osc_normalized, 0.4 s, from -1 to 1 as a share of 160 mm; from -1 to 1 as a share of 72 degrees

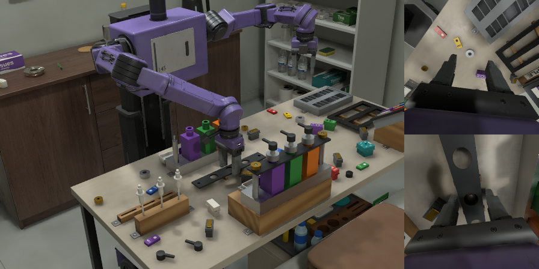R 513 -86 25, 0 0 -100, -100 6 0, 55. L 399 421 201, 0 0 -100, 84 54 0, 58. Base. Camera 1576 -1066 926, -68 56 -47, 65 76 -5

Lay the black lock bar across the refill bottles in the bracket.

[0.001, 0.002, 0.061, 0.000, 0.000, 0.000, 0.30, 0.000, 0.000, 0.000, 0.000, 0.000, 0.000, -0.24, 0.000, 0.000, 0.000]
